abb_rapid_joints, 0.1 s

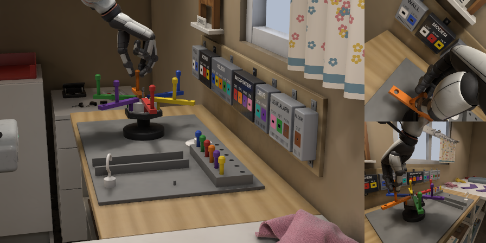R joints -17 -5 120 -26 36 14, 569 140 194, -1 -3 -100, 100 8 -1, 7, tips 21 51 176, 33 77 178, 9 81 178, -15 61 80, -31 59 72. Torso joints 443. Base. Camera 243 -1760 583, 23 93 -28, 97 -24 0
MoveAbsJ [-16.8,-5.4,119.6,-25.5,36.0,13.7], vmax, fine, tool0;
g_MoveTo 6.8;
Set_thumb [20.8,50.9,176.5];
Set_index [33.5,77.3,178.2];
Set_middle [8.7,80.7,178.5];
Set_ring [-14.6,60.7,79.6];
Set_little [-31.1,59.5,72.3];
Set_torso [442.9];
Set_base [0.0,0.0,0.0];

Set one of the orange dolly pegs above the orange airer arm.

MoveAbsJ [-16.7,-5.3,119.7,-25.5,36.0,13.7], vmax, fine, tool0;
g_MoveTo 0.0;
Set_thumb [19.7,55.9,175.5];
Set_index [33.5,75.2,177.7];
Set_middle [8.8,77.7,177.5];
Set_ring [-14.8,60.8,79.7];
Set_little [-30.2,59.1,73.2];
